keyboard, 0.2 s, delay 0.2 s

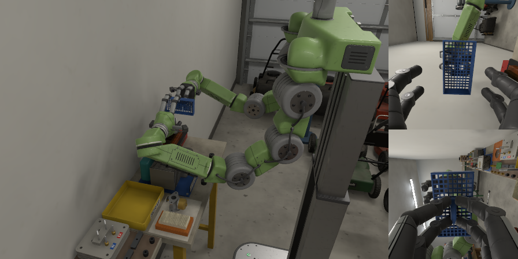R -52 533 1100, -25 1 -97, 0 100 1, 3, tips 18 -9 146, 18 10 146, -18 10 146, -18 -9 146. L -73 524 1017, 26 -1 97, 0 100 1, 95, tips 18 55 147, 18 -55 146, -18 -56 147, -18 55 147. Base. Camera 1771, 0 51 86, 100 0 0

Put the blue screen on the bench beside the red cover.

R> x3
